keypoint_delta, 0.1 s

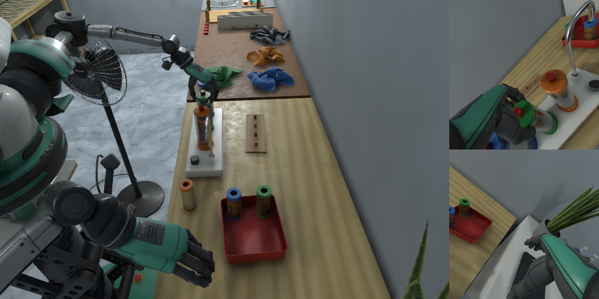R -111 502 270, 0 100 0, 100 0 0, 96, tips 15 -12 123, 21 106 124, 4 106 125, -13 107 122, -28 104 102. L -108 623 998, -2 100 1, -97 -2 23, 50, tips 16 -15 124, 21 -79 125, 4 -79 125, -13 -72 122, -28 -86 110. Base. Camera 806, -3 66 75, 100 4 0

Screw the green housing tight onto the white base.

R501500500t500500500 L501500501523501516477500484t502459487i500524495m501514497r500500500l500499500 B500500500
